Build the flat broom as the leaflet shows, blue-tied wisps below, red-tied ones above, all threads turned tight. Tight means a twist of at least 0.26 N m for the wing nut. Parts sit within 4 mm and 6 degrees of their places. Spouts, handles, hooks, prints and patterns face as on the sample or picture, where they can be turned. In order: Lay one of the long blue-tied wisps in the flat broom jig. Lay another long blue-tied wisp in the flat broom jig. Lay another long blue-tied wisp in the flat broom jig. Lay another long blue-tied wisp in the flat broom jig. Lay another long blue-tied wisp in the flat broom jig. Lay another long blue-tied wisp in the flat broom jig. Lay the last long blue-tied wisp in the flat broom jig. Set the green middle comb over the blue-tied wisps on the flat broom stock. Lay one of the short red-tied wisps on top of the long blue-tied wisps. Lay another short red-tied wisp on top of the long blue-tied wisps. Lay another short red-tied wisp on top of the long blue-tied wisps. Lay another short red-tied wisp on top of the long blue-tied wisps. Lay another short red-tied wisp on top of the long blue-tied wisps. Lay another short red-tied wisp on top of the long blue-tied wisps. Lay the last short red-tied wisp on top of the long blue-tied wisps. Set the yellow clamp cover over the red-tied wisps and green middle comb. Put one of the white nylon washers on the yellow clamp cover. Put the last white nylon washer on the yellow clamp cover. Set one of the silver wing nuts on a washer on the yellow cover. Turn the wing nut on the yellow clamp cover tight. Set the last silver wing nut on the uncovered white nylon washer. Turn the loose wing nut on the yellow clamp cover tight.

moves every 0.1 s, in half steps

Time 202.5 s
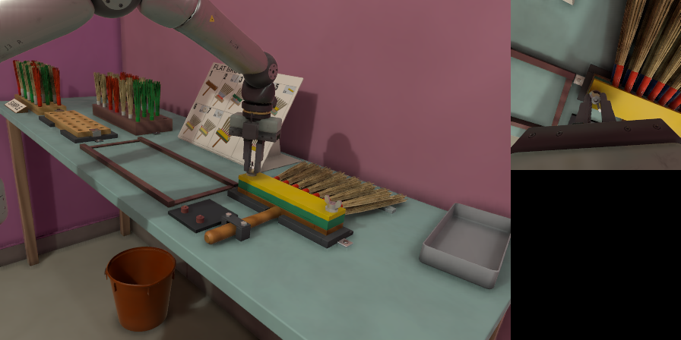C520 R502575462500600500591500459015e444484401

R500500500500602500500
R500500500500602500500
R500500500500600500500e490494514
R500500500500602500500
R500500500500602500500
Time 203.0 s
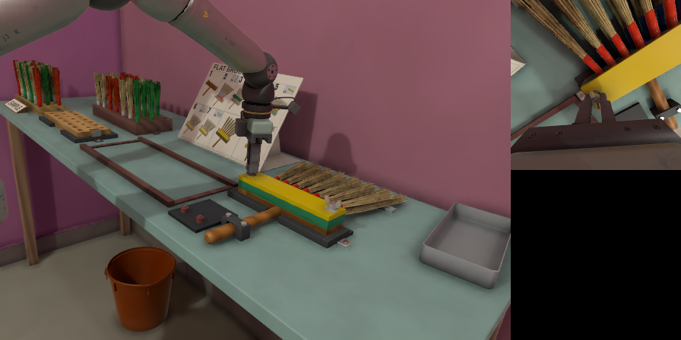C520 R502575462500600500517500401015e440481406

R500500500500602500500
R500500500500602500500
R500500500500600500500
R500500500500600500500
R500500500500578500500
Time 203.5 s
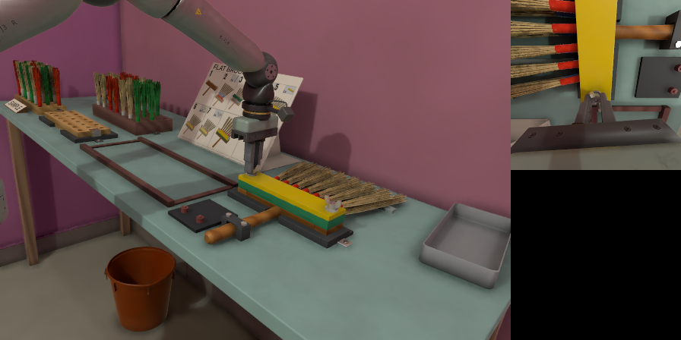C520 R502575463500600500428500431015e436480412

R500500500500536500500
hold
hold
R500500500500500500533
hold
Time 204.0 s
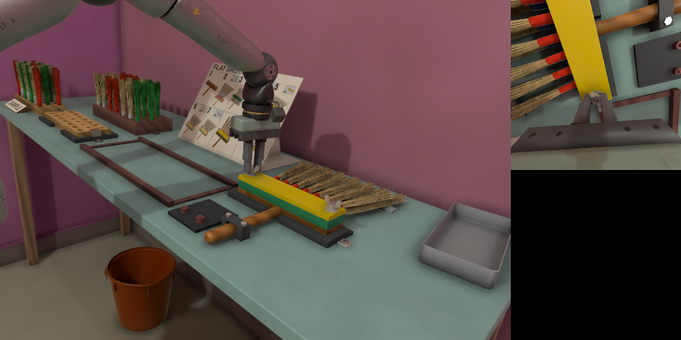C520 R502575463500600500417500444033e435480413

hold
hold
R500500500500492500500
R500500500500456500500
R500500500500418500500
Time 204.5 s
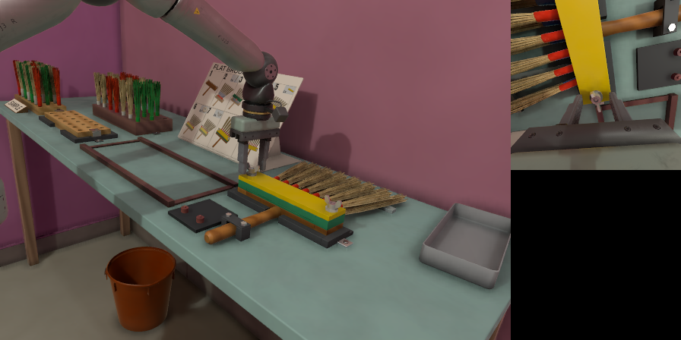C520 R502575463500600500427500432048e435480412

R500500500500402500500
R500500498500400500500
R500500498500400500500e518506473
R500500500500398500500
R500500500500398500500
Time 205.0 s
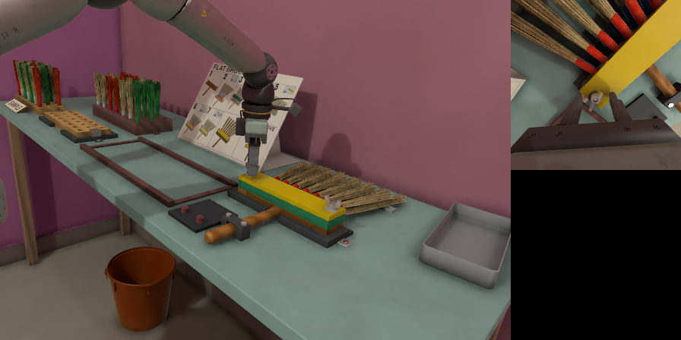C520 R502575462500600500515500401048e440481406

R500500502500400500500
R500500500500400500500
R500500500500398500500
R500500500500398500500
R500500500500398500500
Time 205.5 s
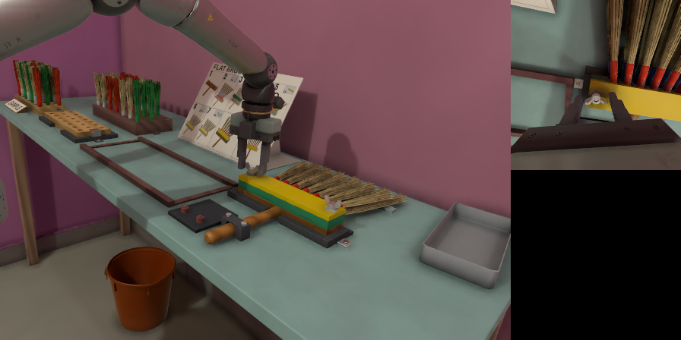C520 R502575462500600500590500457048e443484401

R500500500500400500500
R500502500500400500500e517516479
R500502500500398500500
R500500500500406500500
R498500500500442500500
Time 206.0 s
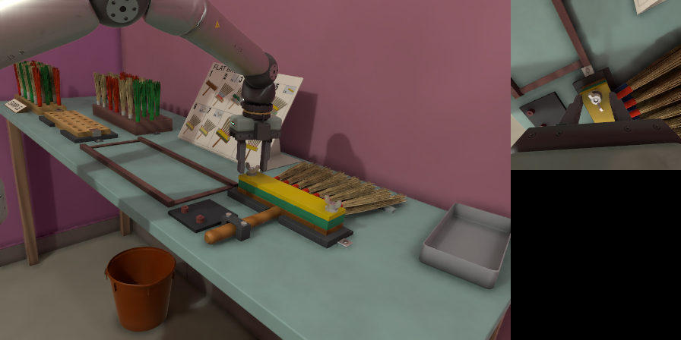C520 R501575463500600500587500549048e447487396

hold
R500500500500498500500
R500500502500500500460
R500500500500500500460
R500500500500500500462
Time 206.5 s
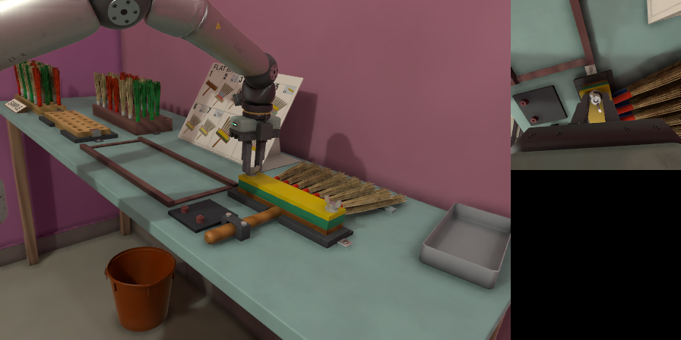C520 R502575463500600500582500557015e448488396

hold
R500498500500508500500
R500500500500544500500
R500500500500582500500
R500500500500598500500
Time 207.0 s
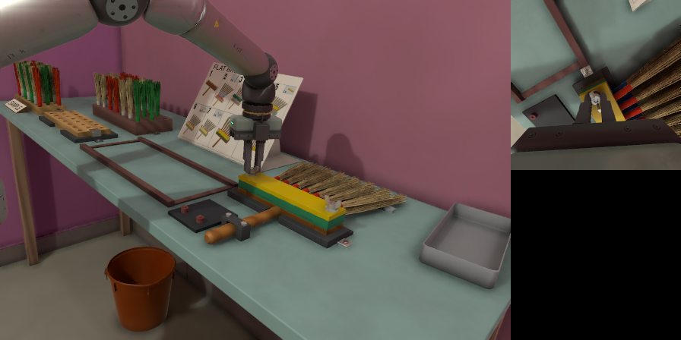C520 R502575463500600500596500527015e446486397

R500500500500602500500e488488514
R500500500500602500500
R500500500500602500500
R500500500500602500500
R500500500500600500500
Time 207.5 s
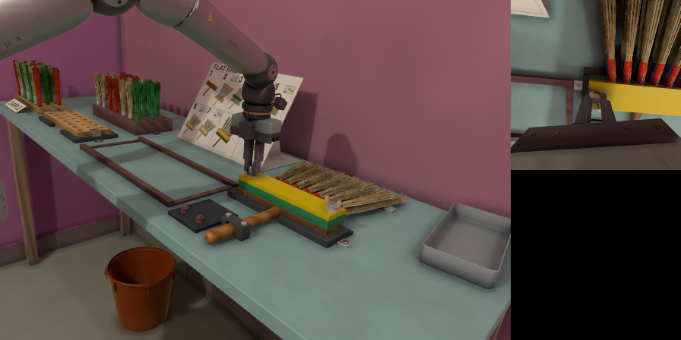C520 R502575463500600500575500434015e443483402

R500500500500600500500
R500500500500602500500
R500500500500602500500e488494516
R500500500500602500500
R500500500500602500500
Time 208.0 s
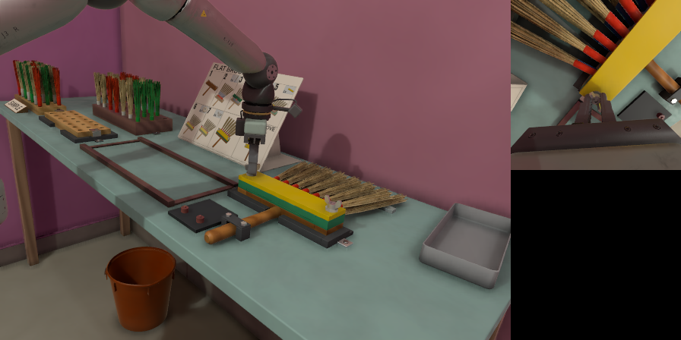C520 R502575462500600500487500401015e439481408

R498500500500600500500
R500500500500600500500
R500500500500594500500
R500498500500558500500
R500498500500520500500
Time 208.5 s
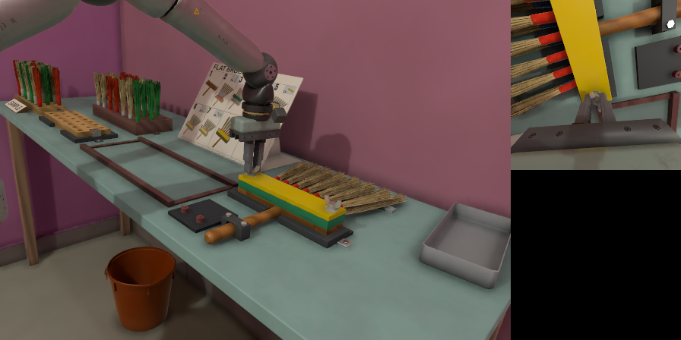C520 R502575462500600500418500442015e435480413

hold
hold
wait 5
R500496500500500500533
hold
hold
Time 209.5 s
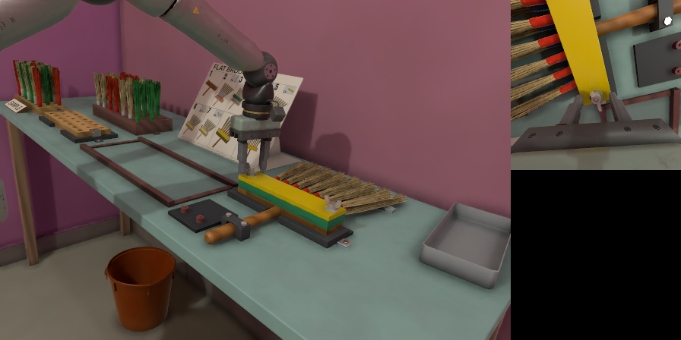C520 R502574462500600500417500444048e435480413

hold
R500502500500476500500
R500502500500434500500
R500502500500408500500
R500500500500400500500e520506472
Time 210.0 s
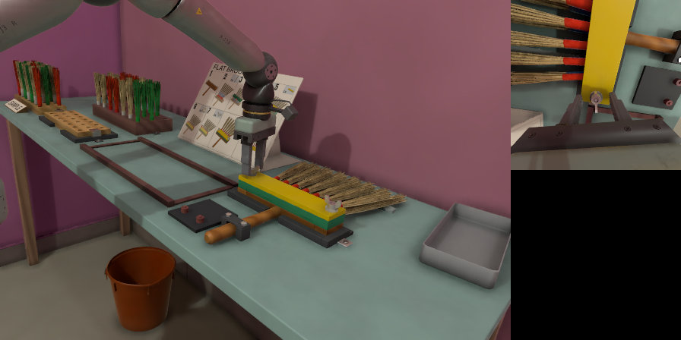C520 R502575463500600500457500410048e436480411

R498500500500398500500
R500500498500398500500
R500500500500400500500
R500500500500400500500
R500500500500398500500
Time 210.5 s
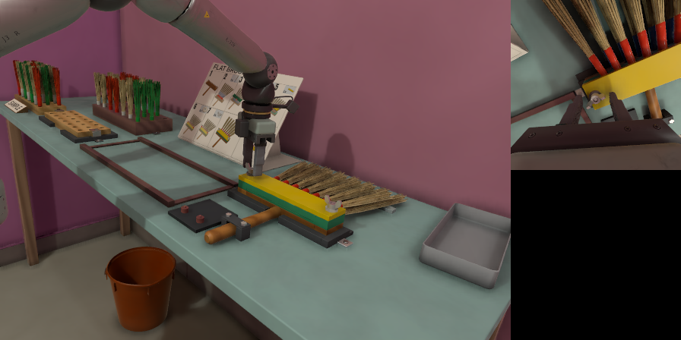C520 R502575462500600500551500414048e441482404

R500500500498398500500
R500500500498400500500
R500500500500400500500
R500500500500400500500
R500500500500398500500
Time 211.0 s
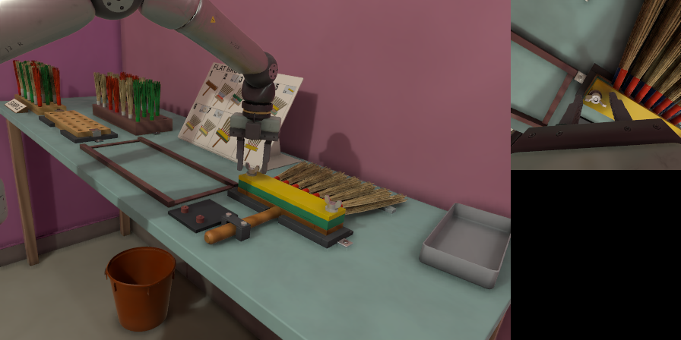C520 R502574463500600500600500495048e445485400

R500500500500398500500e516516477
R500500500500400500500
R500502500500422500500
R500500500500464500500
hold
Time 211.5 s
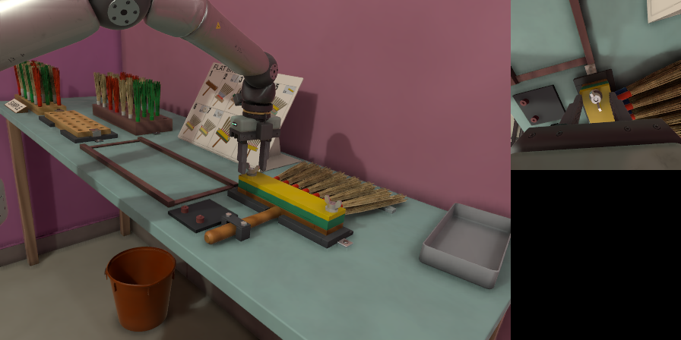C520 R502575462500600500582500557048e448488395

hold
R500500502500500500460
R500500502500500500460
R498500500500500500460
R500500500500500500485
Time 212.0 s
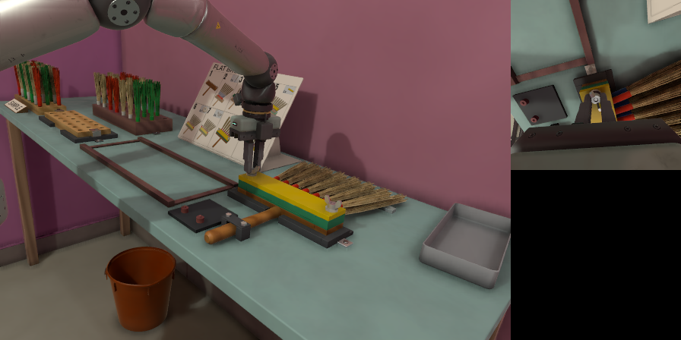C520 R502574462500600500582500557015e448488395

hold
hold
R500500500500524500500
R500500500500566500500
R500500500500594500500
R500500500500602500500
